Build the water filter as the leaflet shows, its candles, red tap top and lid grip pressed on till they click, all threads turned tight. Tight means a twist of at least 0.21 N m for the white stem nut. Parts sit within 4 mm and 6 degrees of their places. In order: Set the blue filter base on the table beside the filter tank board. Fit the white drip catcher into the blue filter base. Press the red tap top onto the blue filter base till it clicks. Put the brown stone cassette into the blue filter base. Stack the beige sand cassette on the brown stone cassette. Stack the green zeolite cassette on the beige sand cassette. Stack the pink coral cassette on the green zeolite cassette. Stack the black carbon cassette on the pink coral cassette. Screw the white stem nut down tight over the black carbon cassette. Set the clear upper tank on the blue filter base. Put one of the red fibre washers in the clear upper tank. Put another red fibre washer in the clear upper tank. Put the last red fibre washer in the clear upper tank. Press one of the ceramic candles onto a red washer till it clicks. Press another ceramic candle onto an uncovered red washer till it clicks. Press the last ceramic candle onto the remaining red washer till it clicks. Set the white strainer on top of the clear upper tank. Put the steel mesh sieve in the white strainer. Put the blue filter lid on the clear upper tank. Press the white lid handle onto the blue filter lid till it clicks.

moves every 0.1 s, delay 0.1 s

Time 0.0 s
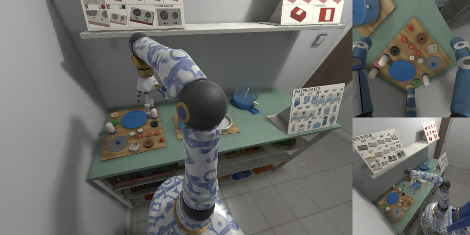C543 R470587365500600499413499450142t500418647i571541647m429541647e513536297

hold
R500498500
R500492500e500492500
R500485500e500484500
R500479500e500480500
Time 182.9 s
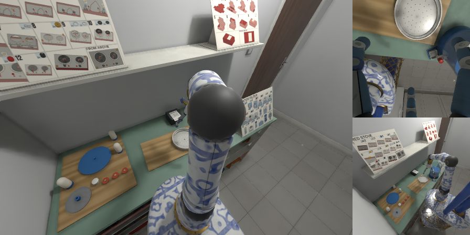C543 R521624366500600500599500513142t500417646i570540646m431540647e517534289

R471511488500494500500t500505500i495497500m504498500
R472511487500494501500t500505500i496497500
R471510487500494501500t500504500i496497500m504498500
R471510488499494501500t500504500
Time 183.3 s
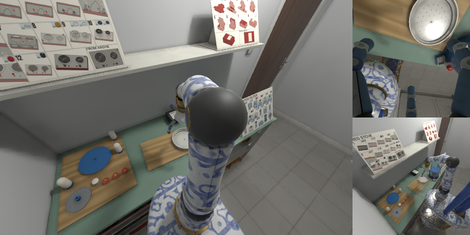C543 R508629361501600500597499523135t500422646i565537647m436537647e516533286

R472510488499494500500t500504500i496498500m504498500
R472511488500494500500t500504500i497498500m503498500
R471510487500494501500t500504500i496498500m504498500
R471510487500494501500t500503500i496498500m504498500
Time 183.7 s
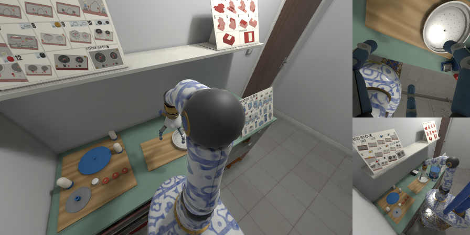C543 R495634355501600500595499532125t500428647i560535647m440535647e515533286

R471510488500494501500t500504500i496498500m504498500
R472510488500494501500t500503500i496498500m504498500
R472511488500494500500t500506500i496498500m504497500
R471511488500494500500t500503500i496498500m504498500
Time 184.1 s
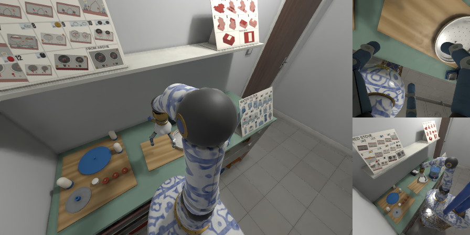C543 R481639349500600500591499541114t500433647i556532647m445532647e511534287

R471510487500494501500t500506500i495497500m504497500
R472510487500494501500t500503500m504498500
R471510488500494501500t500506500i495497500m504497500
R471510488500494501500t500501500m503498500
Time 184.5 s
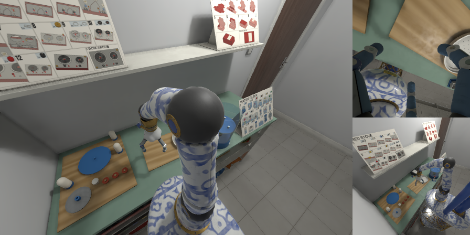C543 R468644343501600500587499550103t500438647i551529646m449529647e507535290

R472510488500494500500t500506500i490494500m510494500
R471510487500494500500t500501500i498499500m502499500
R472511487500494501500t500506500i496498500m504498500
R472511488500494501500t500503500m502499500
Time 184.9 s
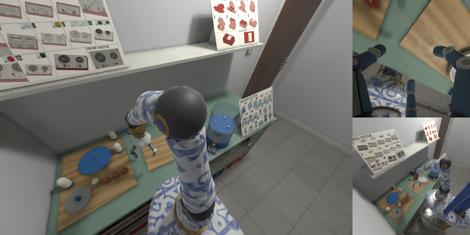C543 R457648339501600500582499557090t500443647i544525647m456526647e502536292

R472510488500494501500t500507500i496498500m504498500
R471510487499494501500t500501500
R471510487499494501500t500507500i490494499m510494499
R471510488500494500500t500502500i498499500m502499500
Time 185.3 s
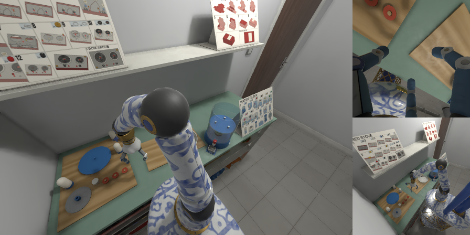C543 R442654332501600500576500565083t500447647i542524647m458524647e492540296

R472510488500494500500t500508500i496497500m504498500
R471511488500494501500t500505500
R471511488500494501500t500508500i496498500m504498500
R471510487500494501500i496498500m504498500
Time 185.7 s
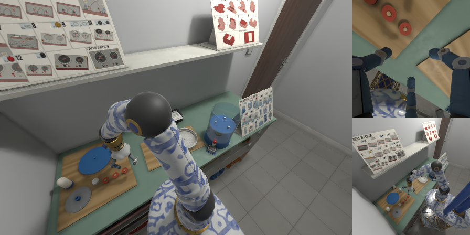C543 R429659327501600500570500572071t500455647i537521646m463522646e483544299

R471510487500494501500t500505500i496498500m504497500
R472510488501494501500t500505500i496498500m504498500
R472510488500494501500t500505500i496498500m504497500
R471510487500494501500t500505500i496498500m504498500
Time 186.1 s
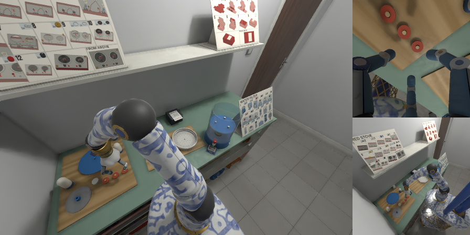C543 R418663322501600500564500577062t500460647i533519646m467519647e476548299

R471511487500494500500t500505500i496498500m504498500
R472511488500494500500t500505500i496498500m504498500e481516503
R473510488500494501500t500505499i494496499m506496499
R476508490500494501500t500512496i485491495m515491495
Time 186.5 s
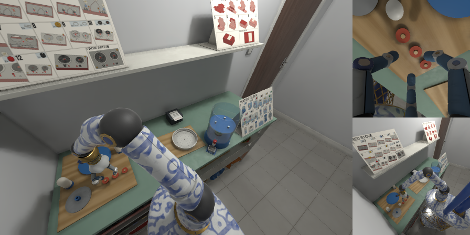C543 R405668316501600500556500583051t500466647i529517646m471517647e467555300

R480507491500495501500t500501500i500499500m501500500
R489504495t500508498i492495497m508495497
Rt500497502i505503503m495503503
hold
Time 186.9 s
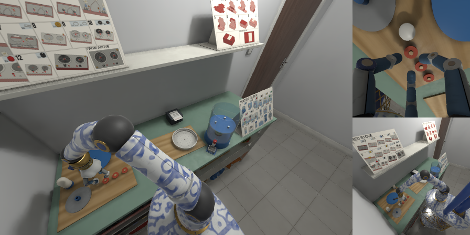C543 R397671312501600500550500586033t500474645i521512644m480512644e461560300

Rm495503502
R500502500
R501510500
R503518500
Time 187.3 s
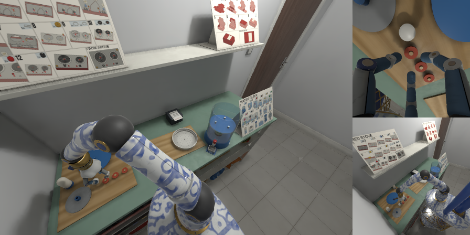C543 R397672312500600500551500586041t500471646i524514647m475514646e460561300

R503523500
R501523500
R500517500
R501511500
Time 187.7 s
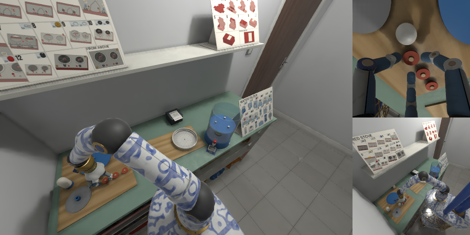C543 R397680312500600500551500586041t500471646i525514647m475514646e458564301

R501505500
hold
hold
Rt500503500i497498500m503499500
Rt500509500i492495500m507496500
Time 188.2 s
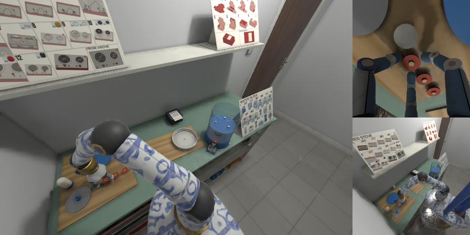C543 R398684312500600500551500586041t500472646i524514647m475514646e457565301

R500500500t500512500i489494500m510494500
Rt500511500i493496500m510494500
Rt500501498i496498497m502498498
Rt500503497i493495495m505497496
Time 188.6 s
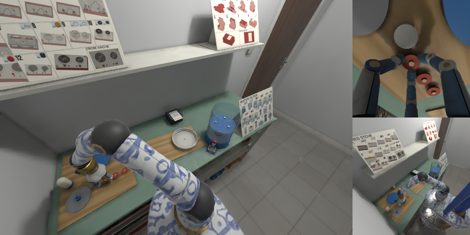C543 R397683312500600500551500586028t500479648i520512648m481512648e456565301

hold
Ri495496497
Rt500504499i495497499
Rt500503499i494497498m505497498
Rt500503499
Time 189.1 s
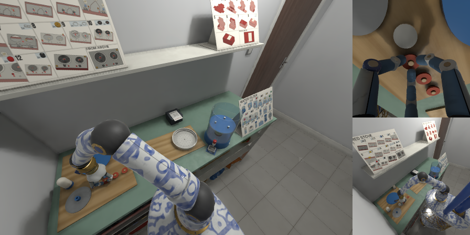C543 R397683313500600500551500586022t500481645i516509645m483510645e457565301

R500500500
R500495500
R502487500
R509478502501503500500t500501500i496498498m503498499
R518474505501506500500
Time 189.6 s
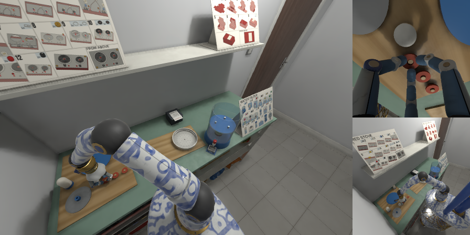C543 R398679313500600500551500586021t500482645i516509645m483509645e460561300

R532476510501510499500
R544479514501513499500t500502499i495498498m504498498
R549480515502515499500i495497498m505498498
R550481515502515498500
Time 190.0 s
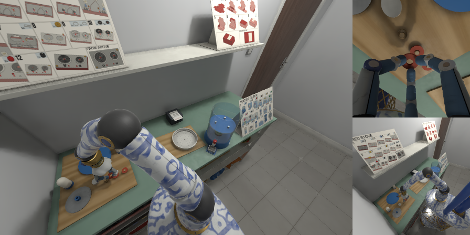C543 R411670317500600502562499578021t500481645i515509645m483509645e469552298

R550481515502515498500
R550481516502515498500
R550481516502515499500
R549480517502516499500
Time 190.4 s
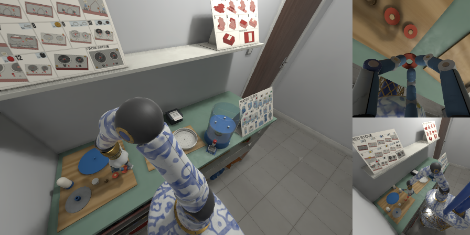C543 R433662324502600505578495562021t500481645i515508645m484509645e484542294

R548480518502516498500
R549481519502515498500
R548481519502515499500
R548481519503515499500
